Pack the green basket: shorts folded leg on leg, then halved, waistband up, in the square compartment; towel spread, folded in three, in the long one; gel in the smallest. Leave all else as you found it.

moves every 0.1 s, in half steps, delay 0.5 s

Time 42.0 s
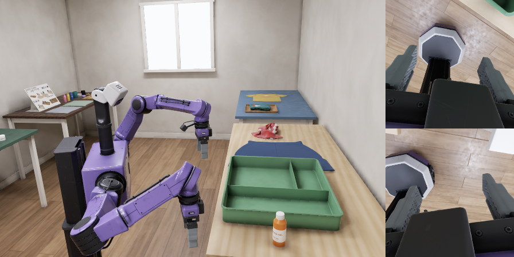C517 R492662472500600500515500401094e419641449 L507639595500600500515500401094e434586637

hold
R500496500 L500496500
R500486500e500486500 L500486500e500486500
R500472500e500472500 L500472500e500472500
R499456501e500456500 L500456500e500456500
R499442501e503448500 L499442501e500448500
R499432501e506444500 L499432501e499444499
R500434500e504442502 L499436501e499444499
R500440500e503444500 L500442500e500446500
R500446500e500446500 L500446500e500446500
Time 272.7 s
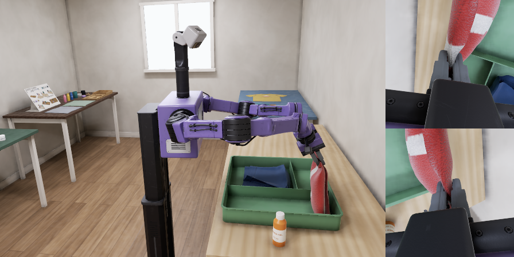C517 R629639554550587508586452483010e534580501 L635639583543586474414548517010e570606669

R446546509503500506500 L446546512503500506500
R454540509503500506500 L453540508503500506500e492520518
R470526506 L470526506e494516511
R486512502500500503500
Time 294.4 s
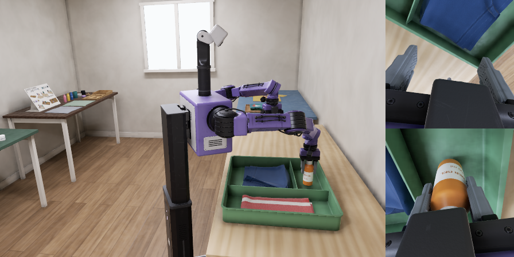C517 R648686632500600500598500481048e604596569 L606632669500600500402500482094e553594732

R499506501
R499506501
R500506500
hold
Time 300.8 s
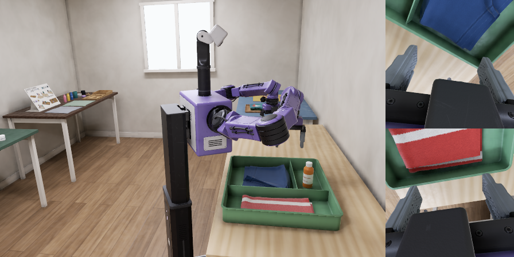C517 R601624572500600500598500481093e563580498 L606632669501600500402501482094e553593732

hold
hold
hold
hold
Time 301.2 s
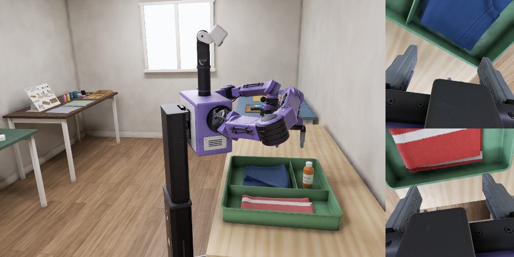C517 R601624572500600500598500481093e563580498 L606632669501600500402501482094e553593732

done
